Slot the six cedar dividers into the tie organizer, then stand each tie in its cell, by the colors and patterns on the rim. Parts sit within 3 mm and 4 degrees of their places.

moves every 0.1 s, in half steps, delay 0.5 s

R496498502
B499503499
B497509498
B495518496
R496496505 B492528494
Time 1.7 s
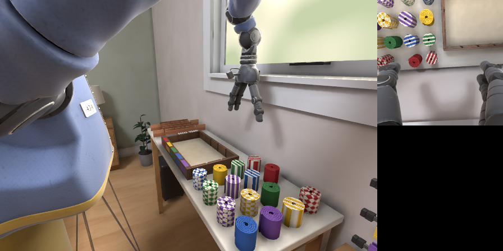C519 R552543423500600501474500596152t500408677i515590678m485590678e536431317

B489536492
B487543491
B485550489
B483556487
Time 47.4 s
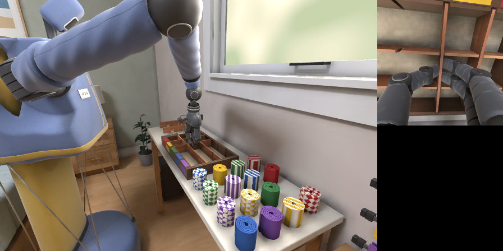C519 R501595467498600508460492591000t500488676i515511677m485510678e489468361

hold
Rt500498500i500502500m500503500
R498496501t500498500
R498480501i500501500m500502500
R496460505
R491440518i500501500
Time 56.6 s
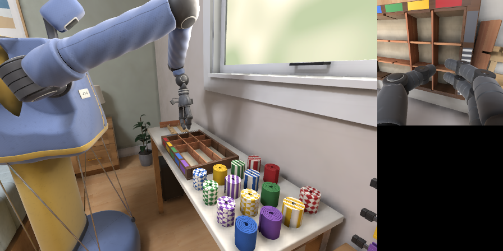C519 R492581499510594469467533589015t500481676i515518678m485518678e489452434

R493534522496500497500e467500559
R497520504e484498526
hold
R498498496
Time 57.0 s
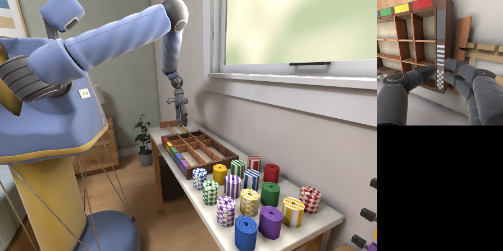C519 R486583516515588456471547583015t500481676i515517678m485518678e477450465

hold
hold
hold
hold
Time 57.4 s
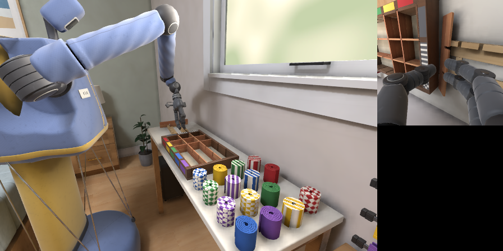C519 R484589521517586453472550582015t500481676i515517678m485518678e472450474

R499498498
hold
hold
hold
R495516498e492502515
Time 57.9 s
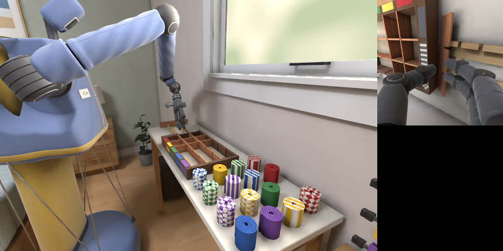C519 R484589520517587453472550582015t500481676i515517678m485518678e472449473

R494536496e496514518
R495538498e505526513
R499532498
R499524498
R498516496
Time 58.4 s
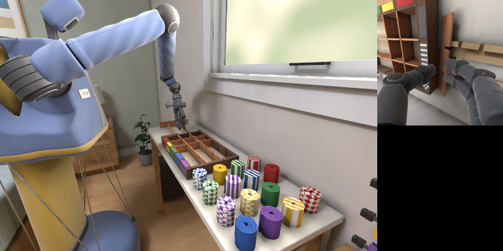C519 R484590520517587453472550582015t500481676i515517678m485518678e471449474

R501508493e499502503
R501502488e493490504
R501498488e496490500
R502498490
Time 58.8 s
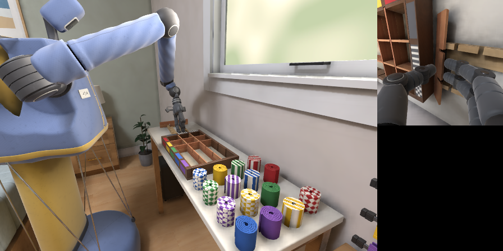C519 R484598520517587453472550582015t500481676i515517678m485518678e472454476

R501498493
R500498496
hold
hold
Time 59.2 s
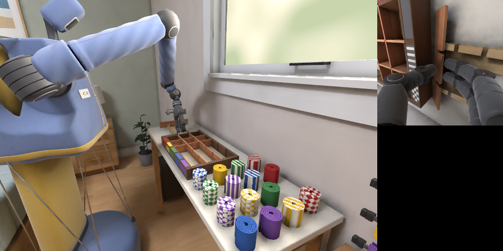C519 R485600518517587453472550582015t500481676i515517678m485518678e472452476

hold
Rt500504500i500495500m500494500
hold
Rt500504500i500495500m500494499
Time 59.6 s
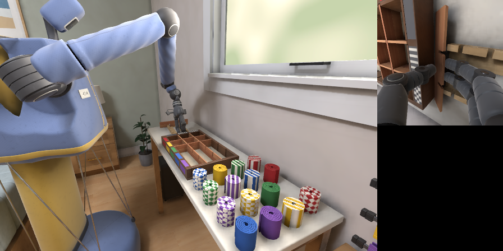C519 R485600517517587453472550582015t500481676i515517678m485518678e472452476

Rt500504500i500495500m500494499
Rt500504500i500495500m500494500
Rt500499500i500495500m500499500
Rt500504498i500497498m500496498
Rt500514493i500491495m500490494
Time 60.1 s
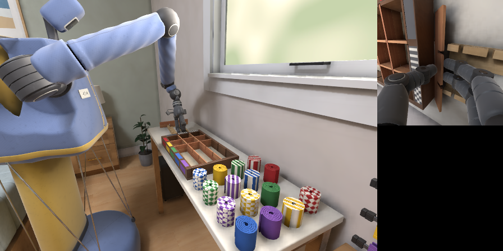C519 R485600517517587453472550582007t500484676i515514678m485513678e472452476

Rt500523489i500486493m500483492
Rt500524488i500484493m500482492
Ri500484493
R498496501m500482492
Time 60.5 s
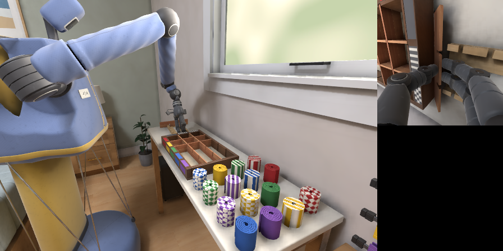C519 R485600517517587453472550582003t500485677i515509678m485511678e472452476

R496492502i500484492
R496486502
R496478502
R498470501
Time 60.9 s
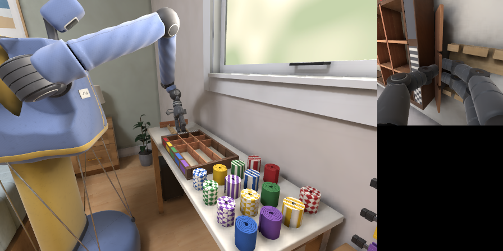C519 R485600517517587453472550582000t500487676i515509677m485510678e472452476

R498458501
R498442501
R502430490
R506426472e489446465
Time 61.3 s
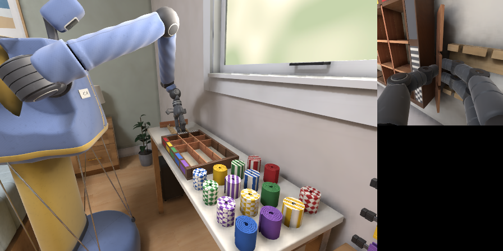C519 R485597517517587453472550582000t500487676i515509677m485509677e471450475

R516442444498498501500e482434460
R528470418e488440450
R533490402500498500500e507462436
R535498397500498500500e522478424
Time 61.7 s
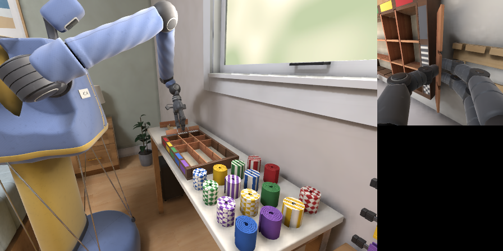C519 R485585517517587454472549582000t500487676i515509677m485509677e470442471

R535500397e524486420
R534498400500498500500e527492417
R532496400e531502408
R532496400498498501500
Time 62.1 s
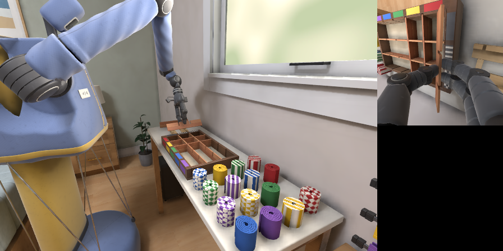C519 R490578503518587453471550582000t500487676i515509677m485509677e468430459

R533500402498496501500
R533498407
R528500414499498498500e508494433
R522504428e505496448
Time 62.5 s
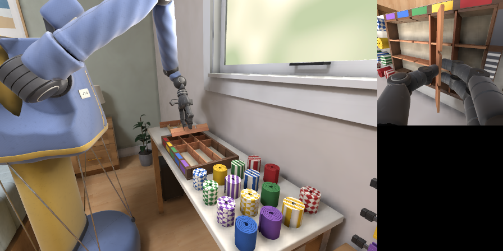C519 R499578477518587454469549581000t500487676i515509677m485509677e474427439

R517508446
R511512465
R505510484
R500504496
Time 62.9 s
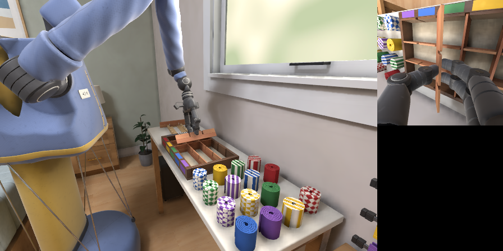C519 R505578458519587454467549581000t500487676i515509677m485509677e476426421

R496498502499498498500
hold
hold
R498498501
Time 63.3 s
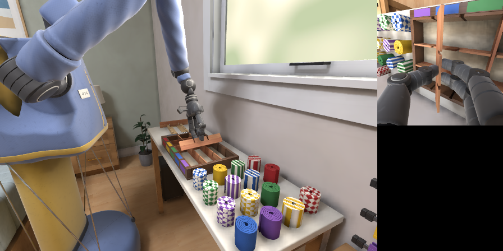C519 R509581447519587454467550580000t500487676i515509677m485509677e478427415

hold
R499498503
hold
hold
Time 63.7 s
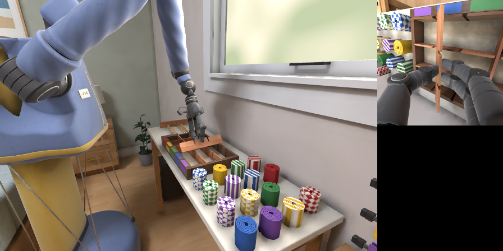C519 R509582447520587454467550580000t500487676i515509677m485509677e478427415

hold
R495510507
R495520512
R496518509
R497508504
R496502502
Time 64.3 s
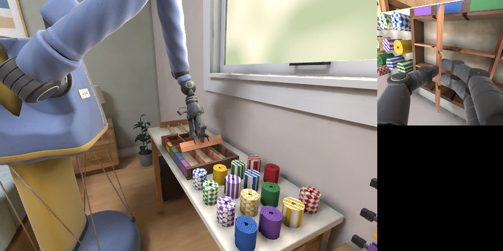C519 R509582447520587454467550580000t500487676i515509677m485509677e478427415

R496500502
hold
hold
R500498500t500517492i500488495m500487494
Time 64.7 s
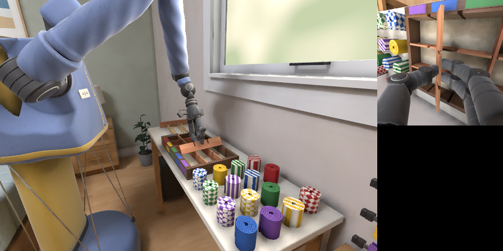C519 R509586449520587454467550580000t500487676i515509677m485509677e480430417

R501500497t500506497i500496498m500495498
R499502498t500499500i500501500m500501500
R498502501t500498500i500502500m500502500
R497504504t500497500i500503500m500503500
R496506505t500496500i500504500m500504500
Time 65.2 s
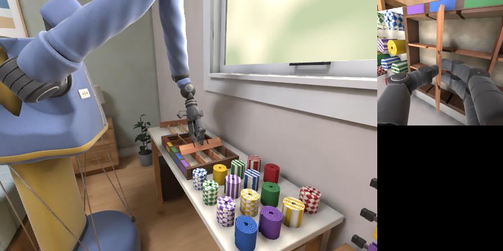C519 R509586449520587454467550580000t500487676i515509677m485509677e480430417

R496508505t500487500i500514500m500514500
R497510504t500486500i500517500m500516500
R499510503m500513500e505510506
R498512501e505510506
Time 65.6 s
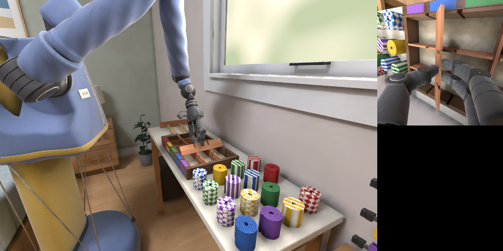C519 R509587448520587454467550580004t500485676i515511677m485511678e480431417

R498510501m500503500
R498508501t500499501i500501501
R498506501
R497502504
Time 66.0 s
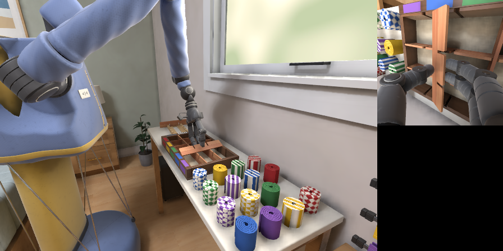C519 R509590449520587454467550580034t500471676i515527677m485527678e481433418

R496494509
R493484513
R494474510
R496468505501500502500
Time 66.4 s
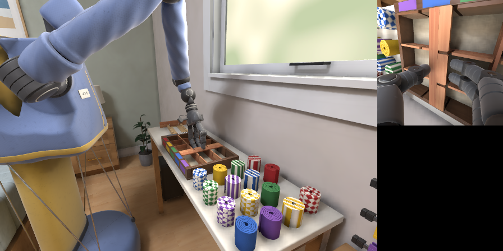C519 R509592449520587454467550580038t500469677i515530678m485529678e482435419

R498466501506500504500
R499466498514500506500
R501470493523500511500e490482397
R503476487531500513500e491492368
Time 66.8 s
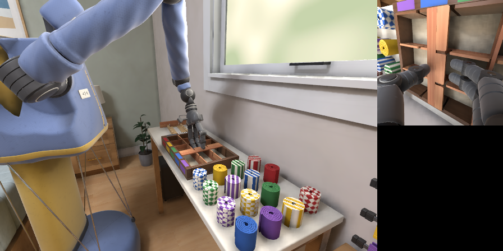C519 R508591450520587454467550580039t500469677i515530678m485529678e481433420

R504484487534502514500e492506356
R505488488535502516500
R503492489535500516500
R503492489536500513500
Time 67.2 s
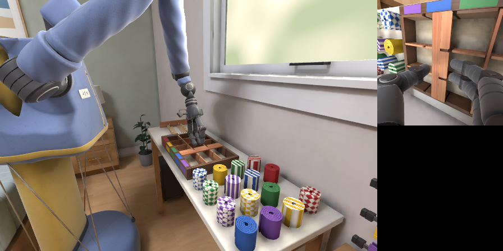C519 R508584450517591461465542583039t500469677i515529678m485529678e479428405

R502494490536500513500
R502496490535500516500e480550378
R503498489535500516500e478556386
R503498489537500515500e476568387
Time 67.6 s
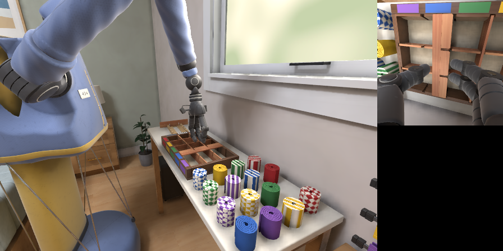C519 R509581447505599488462513592039t500469677i515529678m485529678e476430375

R503500489537500515500e477594381
R503500489534500514500e480618382
R503502489534500514500e478620395
R503502489535500516500
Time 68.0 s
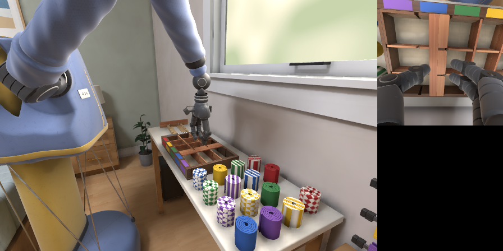C519 R510580446495599511462488592039t500469677i515529678m485529678e471440348

R503502489537500515500
R502504490536500513500
R503508489534502514500
R503510492534502514500
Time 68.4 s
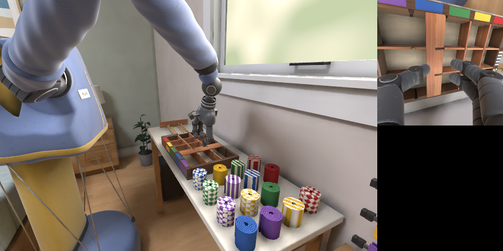C519 R511581443484590540465457583039t500469677i515529678m485529678e466462324

R504514494529500512500
R500516496521500510500e494540483
R497510499
hold
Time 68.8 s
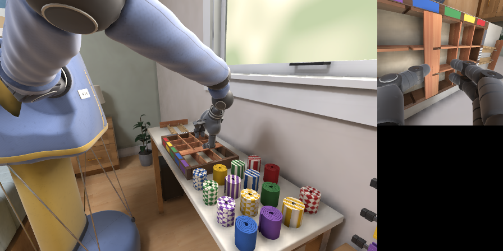C519 R512582441474574562471433569039t500469677i515529678m485530678e460478310

R496498502502500499500
hold
R500498500t500505500i500495500m500496500
R503504496494498496500m500495500
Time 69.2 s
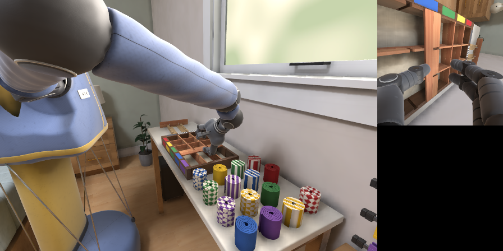C519 R512585440470562573476421557039t500469677i515529678m485530678e458486306

R502512495488496495500t500501500i500499500m500499500
R500520500488498495500t500506498i500495499m500496499
R497526504491500496500t500501500i500499500m500499500
R495524507t500501500
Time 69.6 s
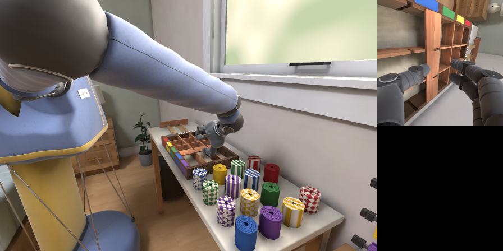C519 R512585440470561573476421556037t500470677i515529678m485529678e458487306

R496518509501500502500
R494512510505500502500
R494506510508500503500
R495502512508500503500
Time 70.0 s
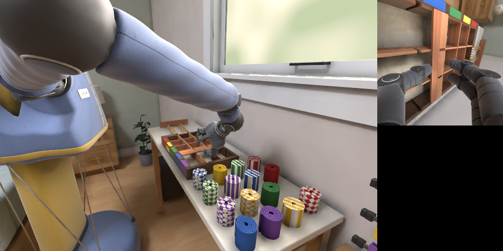C519 R513589439471567568473426561028t500475676i515524678m485525678e460485309

R495500512506500504500
R496498509505500502500
R496498505
hold
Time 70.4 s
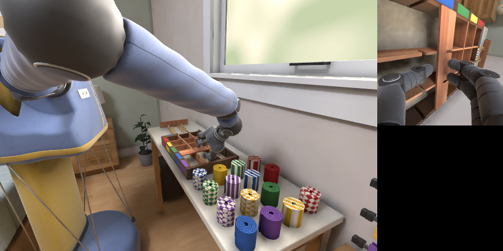C519 R512593441470565570474424559028t500474676i515524678m485525678e461488309

hold
Rt500504500i500496500m500496500
Rt500505500i500495500
Rt500505500i500495500m500495500
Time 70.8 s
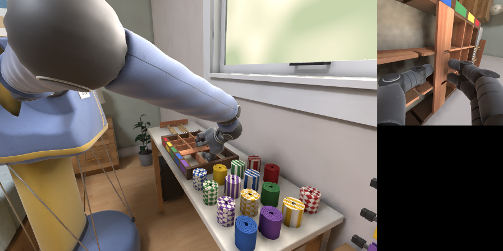C519 R512593443469562572475421556028t500474676i515524678m485525678e461491309

Rt500505500i500495500m500495500
Rt500505500i500495500m500496500
Rt500505500i500495500m500495500
Rt500505500i500494500m500495500
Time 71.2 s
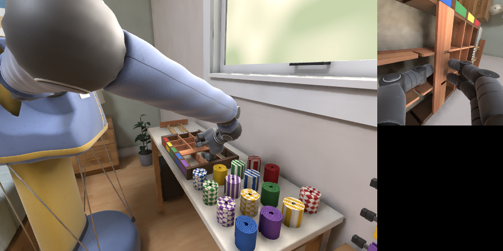C519 R512593443469562572475421556023t500477677i515522678m485523678e461491309

Rt500499500i500500499m500495500
Rt500504498i500495498m500497499
Rt500513494i500488495m500491496
Rt500522490i500482493m500485493
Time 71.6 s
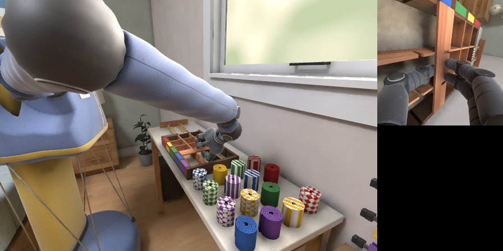C519 R512593442469562572475421556012t500483677i515517679m485517678e461491309

Rt500522489i500480491m500482491
Rt500518491i500479491m500481492
Ri500478490m500480491
hold
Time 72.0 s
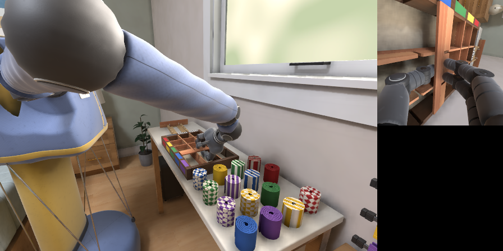C519 R512593443469561573475421556007t500486676i515515678m485515678e461491309

R497498499t500515492
R498492501
R497486504
R496480505
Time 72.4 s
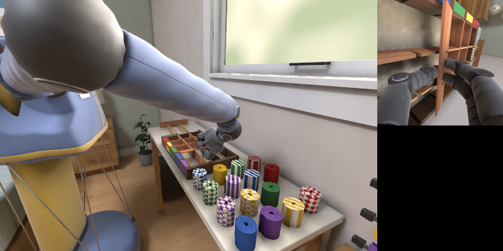C519 R511593443469561573475421556002t500491674i515515678m485515678e461491309

R496474506e498486501
R496470506e497484499
R496468506e496488497
R496470505498500501500e497488499
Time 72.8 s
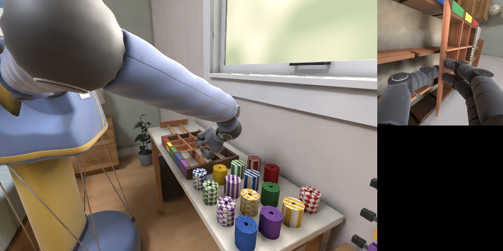C519 R511591443469561573475421556000t500492673i515514678m485514677e461491309

R496478506492500497500t500513494i500480491
R497486508486500494500
R494490510478500491500
R494490510469500489500
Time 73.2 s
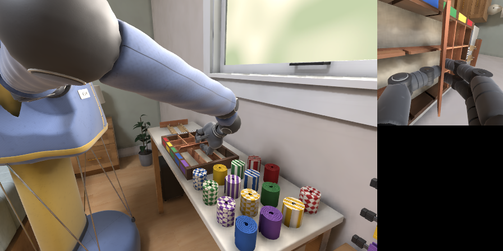C519 R511585444469562572475421556000t500492673i515513677m485513677e460487308

R493488513464500487500
R494488514464500487500
R493488513466498486500e529432561
R493490513466498486500e530432568
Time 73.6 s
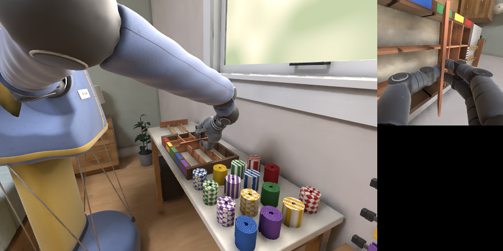C519 R510583445472570566472428564000t500492673i515513678m485513677e461481311

R493490513464500487500e532436576
R493492513464500487500e531440583
R493494513466500486500e529442588
R493498513467500488500e529446593
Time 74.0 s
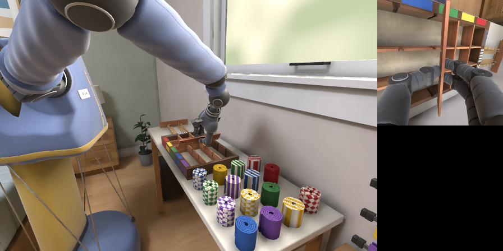C519 R510582447479587546466450580000t500492673i515513678m485513677e467467322

R494504510473500491500t500512495m500481491
R496510509481500494500
R496506505491500496500
R496500502496500497500
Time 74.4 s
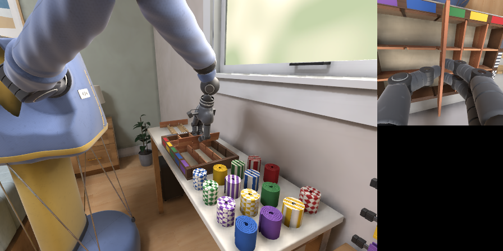C519 R509581449490598519462479590000t500492673i515513678m485513677e473453340

hold
hold
hold
hold
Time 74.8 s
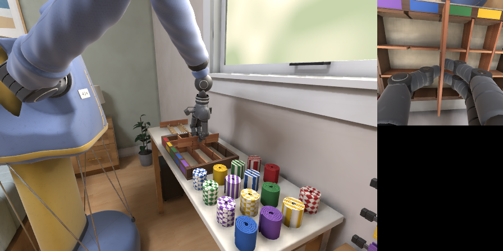C519 R508583450494600508462491592000t500491674i515512677m485512677e477447352

hold
hold
R499508503
R499518503
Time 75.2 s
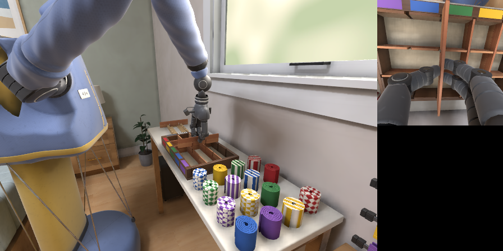C519 R508583450494600507462491592000t500491674i515512677m485512677e478447353

R499518503e511524499
R499510503e511530495
R499504503e510530493
R501504502e508530489
R499504503501500497500
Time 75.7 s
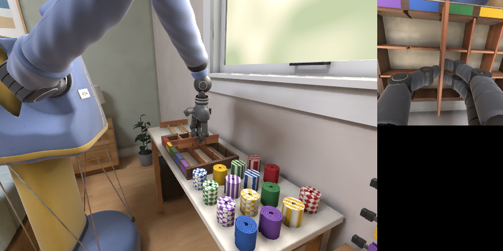C519 R508585450494600507462491592000t500491674i515512677m485512677e478449353

R496506500502500495500
R496508500503500492500
R496512500503500492500
R496516500
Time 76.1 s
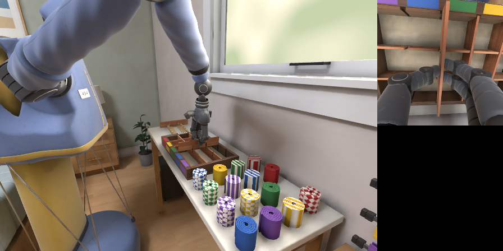C519 R509587450494600507462491592000t500491674i515512677m485512677e480454352

R496520502500500500500
R499524503499500503500
R499528503499500503500
R496524502
